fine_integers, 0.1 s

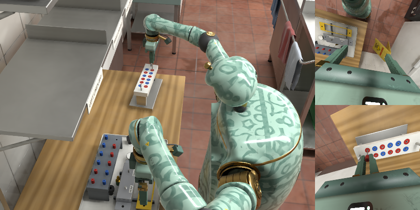R 414 -660 175, 0 -1 -100, 11 99 -1, 12. L 322 230 352, 0 1 -100, 0 100 1, 110. Base. Camera 233 870 1221, 7 -75 -66, -99 -11 2
41376,-66042,17525,1712,31342,-145,1171,32249,23031,35196,28,-31416,-80,11000,0,0,0

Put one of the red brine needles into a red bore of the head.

41392,-66132,15063,1717,31289,-15,877,32262,23028,35191,29,-31412,-76,11000,-13,-17,-2
